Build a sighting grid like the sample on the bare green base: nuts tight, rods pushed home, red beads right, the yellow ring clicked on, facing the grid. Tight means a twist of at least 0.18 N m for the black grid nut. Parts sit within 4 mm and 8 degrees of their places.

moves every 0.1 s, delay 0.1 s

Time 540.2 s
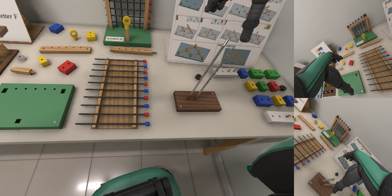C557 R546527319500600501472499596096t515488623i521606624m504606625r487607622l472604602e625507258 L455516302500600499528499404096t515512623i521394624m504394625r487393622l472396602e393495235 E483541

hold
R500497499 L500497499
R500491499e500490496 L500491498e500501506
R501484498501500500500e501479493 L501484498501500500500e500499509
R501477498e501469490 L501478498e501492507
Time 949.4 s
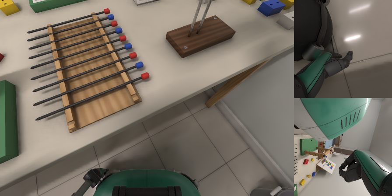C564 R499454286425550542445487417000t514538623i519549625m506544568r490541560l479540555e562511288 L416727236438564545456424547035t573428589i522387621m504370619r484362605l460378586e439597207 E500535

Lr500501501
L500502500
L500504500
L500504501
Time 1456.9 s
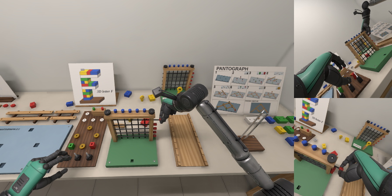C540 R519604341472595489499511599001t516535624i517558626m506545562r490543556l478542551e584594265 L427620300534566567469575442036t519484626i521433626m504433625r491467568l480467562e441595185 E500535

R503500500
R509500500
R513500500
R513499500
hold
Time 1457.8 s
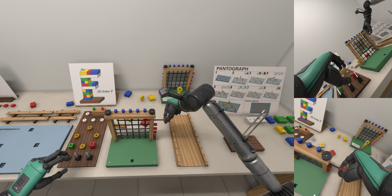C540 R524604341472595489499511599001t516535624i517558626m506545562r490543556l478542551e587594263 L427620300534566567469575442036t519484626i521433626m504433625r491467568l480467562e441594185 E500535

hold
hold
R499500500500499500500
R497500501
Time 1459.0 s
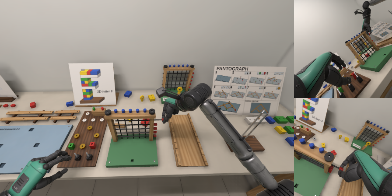C540 R522604341473596488497511599001t515535624i516558626m506545562r490543556l478542551e586594264 L427620300534566567469575442036t519484626i521433626m504433625r491467568l480467562e441594185 E500535

R497500499
R495500499
R494499499
R495499500500501499500
R496500500
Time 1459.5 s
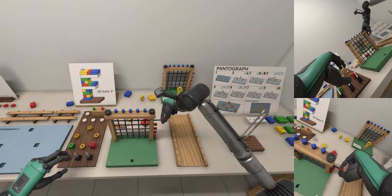C540 R521604341473596488497511599001t515535624i516558626m506545562r490543556l478542551e585594265 L427620300534566567469575442036t519484626i521433626m504433625r491467568l480467562e441594185 E500535

R496500500
R496500500
hold
hold
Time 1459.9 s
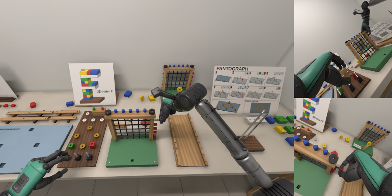C540 R519604341474596488498511599001t515535624i516558626m506545562r490543556l478542551e583594266 L427620300534566567469575442036t519484626i521433626m504433625r491467568l480467562e441594185 E500535

R499500500
hold
hold
hold
R496500499
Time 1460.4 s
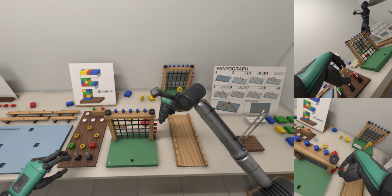C540 R519604341474596488498511599001t515535624i516558626m506545562r490543556l478542551e583594266 L427620300534566567469575442036t519484626i521433626m504433625r491467568l480467562e441594185 E500535

R492500499
R489500499
R489500500500501499500
R490500499
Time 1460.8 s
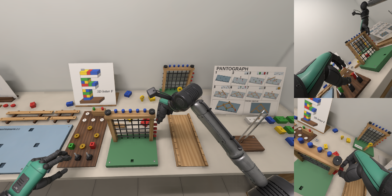C540 R515604341474596488498511599001t515535624i516558626m506545562r490543556l478542551e582594267 L427620300534566567469575442036t519484626i521433626m504433625r491467568l480467562e441594185 E500535

R493500500
R496500500
hold
hold
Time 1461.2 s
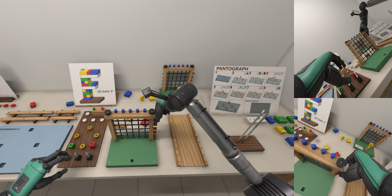C540 R513604341474596489499511599001t515535624i516558626m506545562r490543556l478542551e579594268 L427620300534566567469575442036t519484626i521433626m504433625r491467568l480467562e441595185 E500535

hold
Lt500504501i500494501m501504498
Lt498512500i498482502m501516486r500499499l501499500
Lt497521499i496470500m502521470r500498500l501498500
Lt497524496i495469497m502519458r500496498l500496499
Lt497518496i495479496m502508465r500497500l499495498
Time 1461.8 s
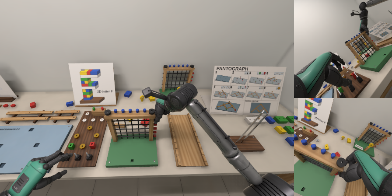C540 R513604341474596489499511599001t515535624i516558626m506545562r490543556l478542551e579594268 L427620300534566567469575442047t518494627i520416628m504448611r491466567l480466562e441594185 E500535

Li497490497m501503482r500498500l499497498
Li499497499m500501494r500498500l499498499
Lm500500496r499497499
Lr499497499
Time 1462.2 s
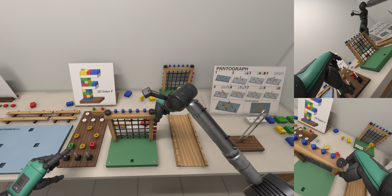C540 R513604341474596489499511599001t515535624i516558626m506545562r490543556l478542551e579594268 L427620300534566567469575442070t515511623i515395624m506457578r491463567l479462560e441594185 E500535

Lm500499498r499498500
Lr500499500
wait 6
Rt503511496i502489496
hold
hold
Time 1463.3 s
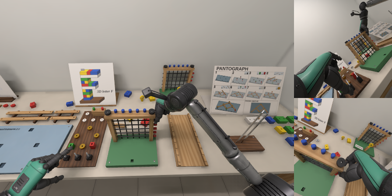C540 R513604341474596489499511599001t515535624i516558626m506545562r490543556l478542551e579594268 L427620300534566567469575442071t515512623i515395624m506456574r490460566l478461560e441594185 E500535

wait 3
R500499500t501506498i501494498
R501498500t500499500i500499500
Ri500501500
Rt500499500i500502500
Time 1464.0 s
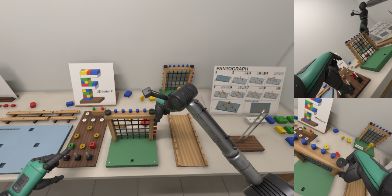C540 R513604341474596489499512599002t515534624i516558626m506545562r490543556l478542551e579594268 L427620300534566567469575442071t515512623i515395624m506456574r490460566l478461560e441595185 E500535

Rt500498500i500502500
R501498500t500497500i499503500
R507491501t500491500i499509499m500499504r500499504l500499503
R513484502500500501500t500487500i499514499r500499503
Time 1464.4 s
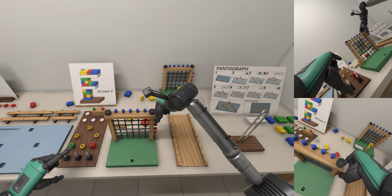C540 R513603341474596489499511599006t515532624i516561626m506545562r490543556l478542551e580594268 L427620300534566567469575442071t515512623i515395624m506456574r490460566l478461560e441594185 E500535

R516477501499497504500t500487500i500514499m500499508r500498507l501498506
R516475498498495508500t500492500i500509500m500500505r500499504
R513475496497493511500m500500506l500500503
R509477494497491513500m500500504r500500502l500500502
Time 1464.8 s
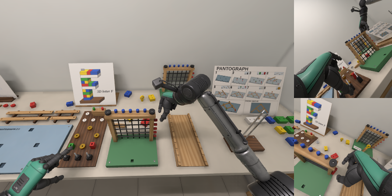C540 R519595341469594487495512599026t515518624i515575625m506544569r490541562l479539556e583593269 L427620300534566567469575442071t515512623i515395624m506456574r490460566l478461560e441594185 E500535

R507478493497491515500m500500504r500500502l500500502
R507478493497491515500r500500502
R507479493497491514500m500500501r500500502
R506480494497491513500l501500501
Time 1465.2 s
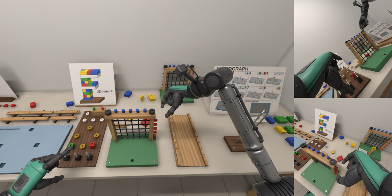C540 R522585338454586478480514597028t515517624i515576625m506544574r490541564l478539559e585593267 L427620300534566567469575442071t515512623i515395624m506456574r490460566l478461560e441595185 E500535

R504484495497493511500
R503487497498495509500r500499501
R502493498499497505500
hold
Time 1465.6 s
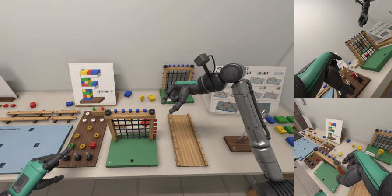C540 R523578335443577470468513594028t515517624i515576625m506544574r490541566l479539560e584593267 L427620300534566567469575442071t515512623i515395624m506456574r490460566l478461560e441595185 E500535

hold
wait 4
B502502500
B509511502
B518523505
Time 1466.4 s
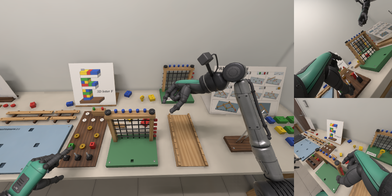C540 R523578335442576469467512594028t515517624i515576625m506544574r490540566l479539560e584593267 L427620300534566567469575442071t515512623i515395624m506456574r490460566l478461560e441595185 E500535

B526533507
B527535507
B523528505
B512515503
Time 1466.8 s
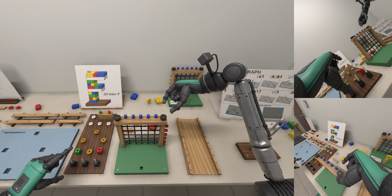C540 R523578335443576469467513594028t515517624i515576625m506544574r490540566l479539560e585593266 L427621300534566567469575441071t515512623i515395624m506456574r490460566l478461560e441594184 E500535

hold
hold
hold
hold
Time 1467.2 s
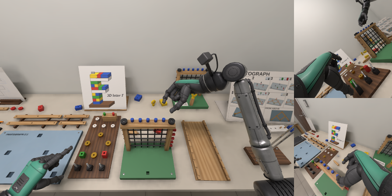C540 R523578335442576469467512593028t515517624i515576625m506544574r490540566l479539560e584593267 L427620300534566567469575442072t515512623i515395624m506456574r490460566l478461560e440595185 E500535

hold
hold
hold
hold
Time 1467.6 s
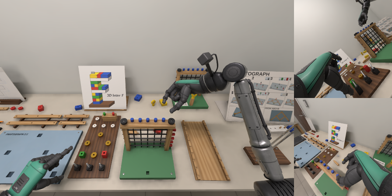C540 R523578335443576469467513593028t515517624i515576625m506544574r490540566l479539560e585593266 L427621300534566567469575441071t515512623i515395624m506456574r490460566l478461560e441594184 E500535

hold
hold
hold
hold
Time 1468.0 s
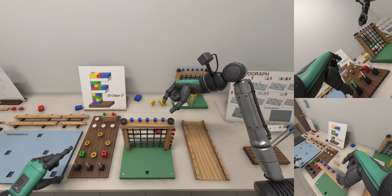C540 R523578335443576469467513594028t515517624i515576625m506544574r490540566l479539560e584593267 L427620300534566567469575442071t515512623i515395624m506456574r490460566l478461560e441595185 E500535

hold
hold
hold
hold
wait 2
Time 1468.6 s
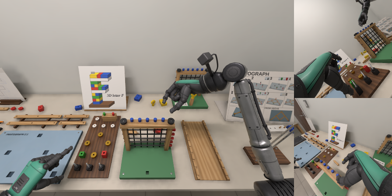C540 R523578335443576469467513594028t515517624i515576625m506544574r490540566l479539560e584593267 L427620300534566567469575442071t515512623i515395624m506456574r490460566l478461560e441594185 E500535

hold
R501500498499498504500 L506494504497500497500t500491501i500503501e490495495
R503501497498495508500 L513488508493499493500t500485502i500509502e478489491
R504503495498492511500 L520483511490499489500t500483501i500511501e469485490
R505503494498491513500 L524481512488499488500t500486500i500512500e469487494
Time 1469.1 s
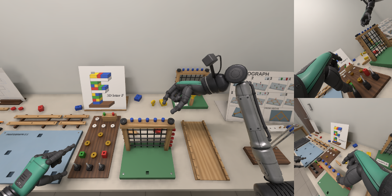C540 R524578334439571465462512592028t515517624i515576625m506544574r490540566l479539560e584594266 L430618302538568563475573437058t515502624i515401626m506456574r490460566l478461560e437593183 E500535

R505504494497491514500 L525480514488499487500t500488500i500510500e469489500
R505504494497491514500 L525479515488498486500t500488500i500512500
R504505494497491513500 L526479515487498486500t500492500i500513500
R504507495497492512500 L526479514487499486500t500495500i500511500
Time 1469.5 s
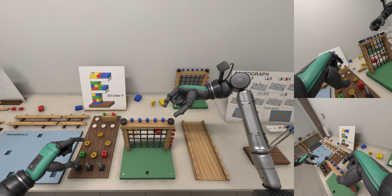C540 R525579331432557455448506585028t515517624i515576625m506544574r490540566l479539560e582597263 L441610308550569551489564424035t515486624i515415626m506456574r490460566l478461560e423588183 E500535

R503509495497493511500 L525479514487499486500t500496500i500503500
R503511496497494510500 L525479514487499486500t501482497i501514498m500500497r500500498l500500498
R502514497498495507500 L526479514487499486500t500499500i499501500m500501500r500500501l501500500
R501515498 L526479515487498486500t501492498i501512498m500500499r500500499l501500499
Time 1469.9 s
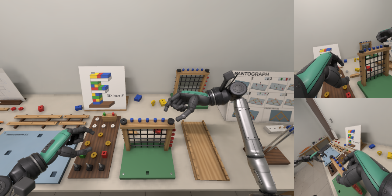C540 R527583329429545446440501580028t515517624i515576625m506544574r490540566l479539560e580599261 L452601313563567539500550413018t515475623i516428625m506456573r490460565l478461559e408584190 E500535

R501512499500499501500 L526479515486498486500t499509501i499494501m500500502r500500501l500500501
R501507500 L525480514486498486500t500506501
R500503500 L525480514486499486500m500500501l500500501
R500501500500500500500 L525480514487499486500
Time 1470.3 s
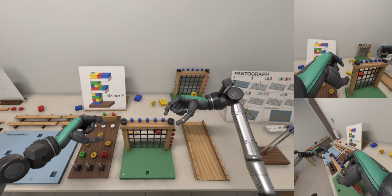C540 R527587329429543445438500579028t515517624i515576625m506544574r490540566l479539560e579600259 L463593318575560528510531406025t515481624i515425626m506456574r490460566l478461559e407591201 E500535

L525481514487498486500
R500500500 L526482514487498486500
L525485513487499487500
L522491512489499489500
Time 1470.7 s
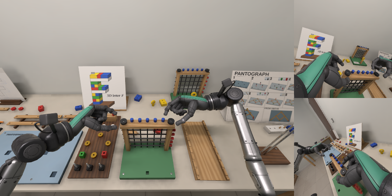C540 R527587328429543445438500579028t515517624i515576625m506544574r490540566l479539560e579600259 L474585324585549520516511402027t515483625i515424626m506457574r490460566l479461560e413599215 E500535

L514503508493499492500
L506512503497500496500
L501512500499500499500
L500507500
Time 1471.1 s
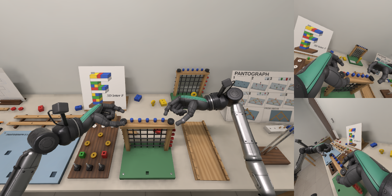C540 R527587328429543445438500579028t515517624i515576625m506544574r490540566l479539560e579600259 L480587327589542516517500402027t515483625i515424626m506457574r490460566l479461560e417602221 E500535

R500500500 L500504500
hold
hold
L500500500
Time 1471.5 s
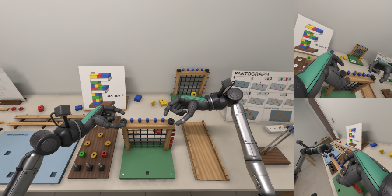C540 R527587328429543445438500579028t515517624i515576625m506544574r490540566l479539560e579600259 L480588327589542516518500402027t515483625i515424626m506457574r490460566l479461560e417602220 E500535

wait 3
R501505500t500505500i500495500 L500505499t500493500i500506500
R501509500t500511500i500489500 L499509498t500488500i500512500
R501510499t500511500i500489500 L499510498t500487500i500513500
R500507499500501501500t500510500i500488500 L499507499500501500500t500488500i501513500
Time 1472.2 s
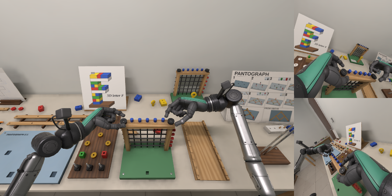C540 R527590328429543444438500579018t515524624i515570625m506544574r490540566l479539560e579600258 L479590326589542516518500402016t515475625i515431626m506457574r490460566l479461560e417602219 E500535

R500504500t500510500i500495500 L500504500t500497499i501505499
R500502500500501500500t500502499i500496499 L500502501500502500500t501487496i503515495m500500498r500500498l500500498
Rt501513496i502485495m500500498r500501498l500500498 Lt502476490i505525489m500500497r500500497
R500501500500502500500t502524490i505474489m500500497r500500497 Lt502470488i505529487l501500497
